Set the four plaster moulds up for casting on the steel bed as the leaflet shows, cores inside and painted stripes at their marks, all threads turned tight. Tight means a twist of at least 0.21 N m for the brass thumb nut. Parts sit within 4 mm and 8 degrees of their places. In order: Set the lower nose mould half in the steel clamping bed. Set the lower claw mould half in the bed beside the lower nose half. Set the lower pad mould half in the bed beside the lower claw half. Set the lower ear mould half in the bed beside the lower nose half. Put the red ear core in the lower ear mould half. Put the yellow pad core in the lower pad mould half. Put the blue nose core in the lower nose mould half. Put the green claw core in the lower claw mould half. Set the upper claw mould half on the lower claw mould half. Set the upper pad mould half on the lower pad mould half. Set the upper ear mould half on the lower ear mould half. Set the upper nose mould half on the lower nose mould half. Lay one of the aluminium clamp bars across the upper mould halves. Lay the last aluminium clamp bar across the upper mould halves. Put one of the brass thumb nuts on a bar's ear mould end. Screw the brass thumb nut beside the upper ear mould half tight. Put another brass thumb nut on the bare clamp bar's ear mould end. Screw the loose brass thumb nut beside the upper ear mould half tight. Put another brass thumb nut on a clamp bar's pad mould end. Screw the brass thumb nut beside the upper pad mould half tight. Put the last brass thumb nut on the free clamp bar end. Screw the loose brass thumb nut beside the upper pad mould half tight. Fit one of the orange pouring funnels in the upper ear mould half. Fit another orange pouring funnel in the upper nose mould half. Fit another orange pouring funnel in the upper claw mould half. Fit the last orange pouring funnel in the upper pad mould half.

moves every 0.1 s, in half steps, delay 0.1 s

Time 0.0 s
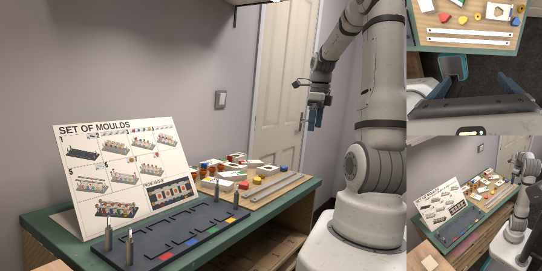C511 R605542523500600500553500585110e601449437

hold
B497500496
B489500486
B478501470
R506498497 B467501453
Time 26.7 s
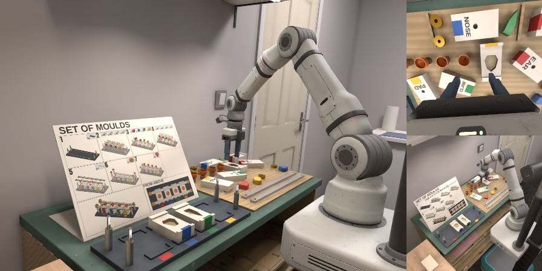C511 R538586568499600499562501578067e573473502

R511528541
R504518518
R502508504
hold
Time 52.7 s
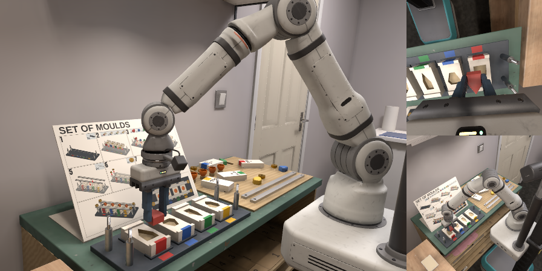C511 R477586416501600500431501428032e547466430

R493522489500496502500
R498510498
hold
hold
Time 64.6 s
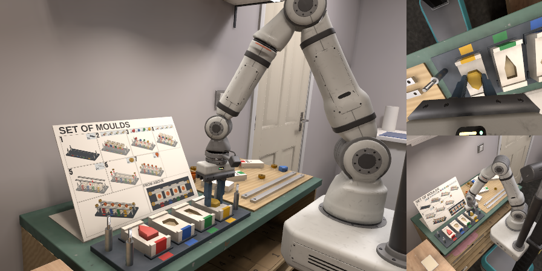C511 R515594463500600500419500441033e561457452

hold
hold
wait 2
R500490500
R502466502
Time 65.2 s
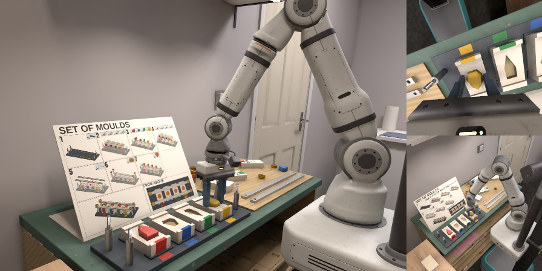C511 R515594463500600500419500441043e561457452

R512440519500506500500
R532420547500514500500
R550422574500522500500
R562440594500528500500
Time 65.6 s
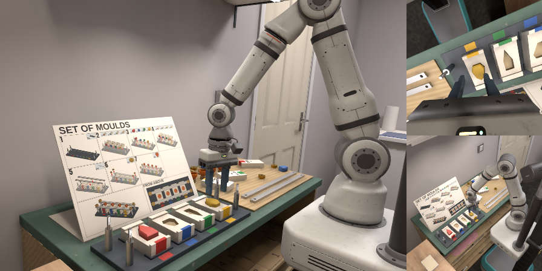C511 R517584468500600500416500445043e572452451

R569460604500532500500
R573474611500534500500
R577486613502536498500
R579494613502536498500
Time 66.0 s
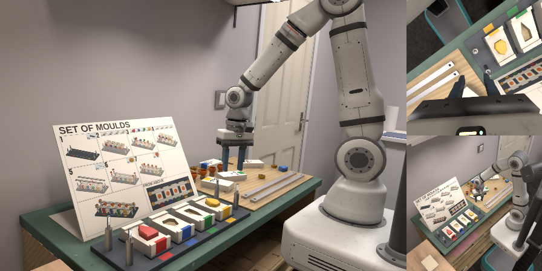C511 R531574488499600499406499465043e586449454

R577500615500536498500
R577504615500536498500
R577510615502536498500
R577512615502534498500
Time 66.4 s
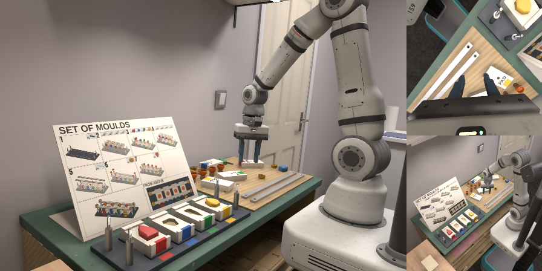C511 R547573512499600499400499490043e589449461

R577516615500534498500
R577518615500534498500
R577522613502536498500
R577524613502536498500
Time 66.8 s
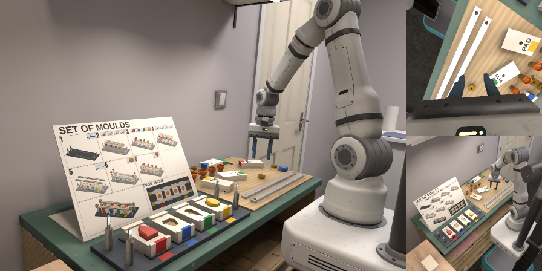C511 R563576535499600499401500515043e591453475

R577526613502534498500
R575530613500534498500
R575532611500534498500
R575536611502536500500
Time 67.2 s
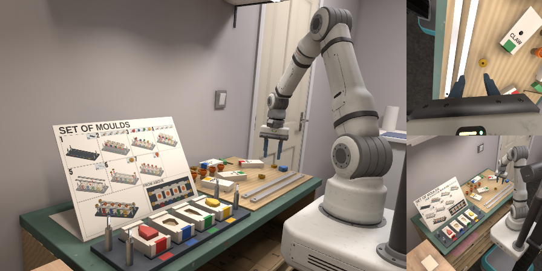C511 R579580558500600499408500539043e594460491

R571540606502534500500
R566542600500530498500
R555542583500524498500
R539538560502518498500
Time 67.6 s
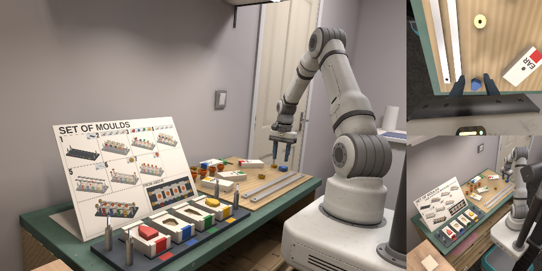C511 R594588580500600499420500560043e600471508

R523530534502512500500
R511520517
R503510506
hold
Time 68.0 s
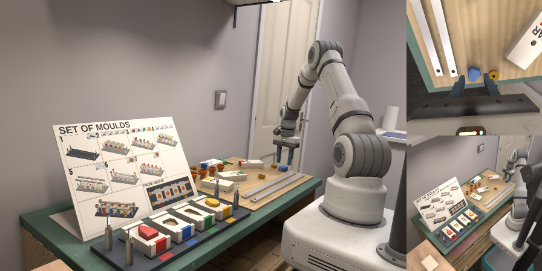C511 R600594589500600499426500567043e602479516

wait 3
R500500500
hold
hold
R500512500500502500500
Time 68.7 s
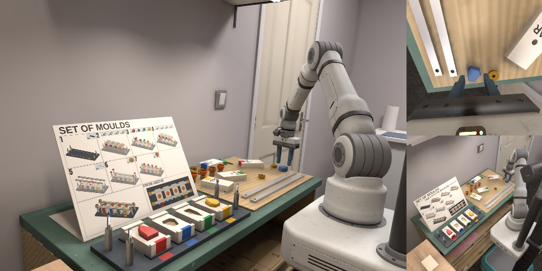C511 R600594589500600500426500567043e602479516

R500522500
R500528500
R500522500
R500514498
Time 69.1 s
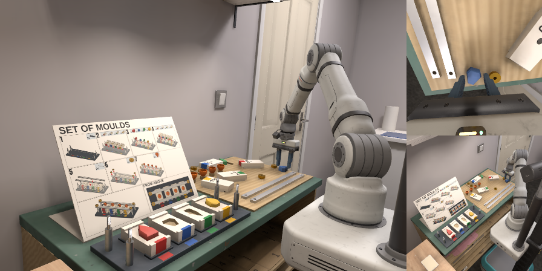C511 R600598589500600500427500568043e602481517

R500504500
hold
hold
R500500500500500500486
hold
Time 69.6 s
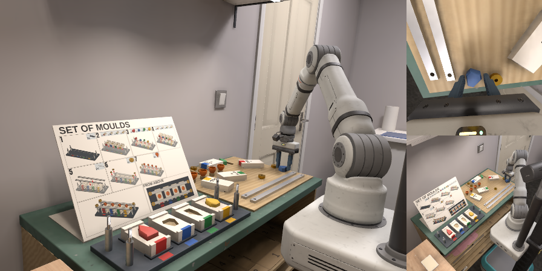C511 R600600589500600500427500568043e602482518

hold
hold
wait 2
R500496498
R497476494
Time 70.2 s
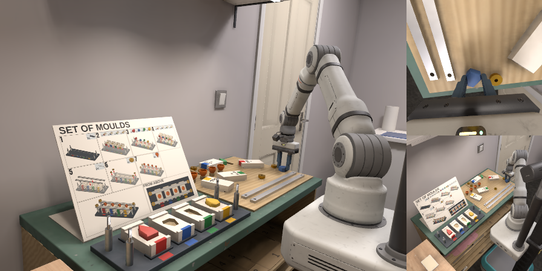C511 R600600589500600500427500568033e602482518

R489456485500504500500
R470440457500510500500
R450436429500514500500
R436440408500518500500
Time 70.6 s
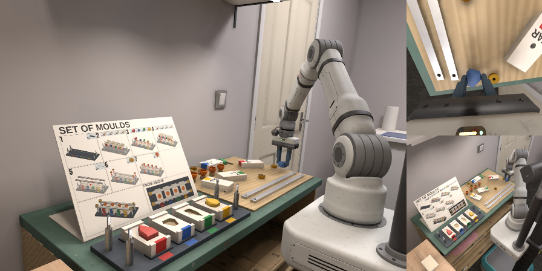C511 R597592585500600500429500570033e601476513

R428452400498520500500
R425462395498520500500
R423468393498522500500
R423472391498522500500
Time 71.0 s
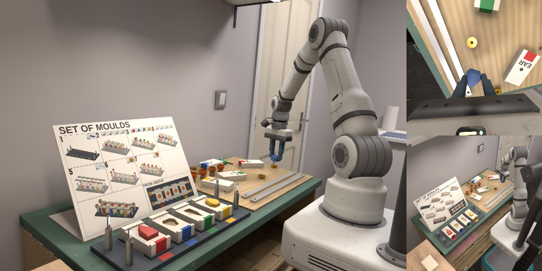C511 R582582565500600500439500579033e595463496

R423476391498522502500
R423480391500522502500
R423482391500522500500
R423484391498522500500
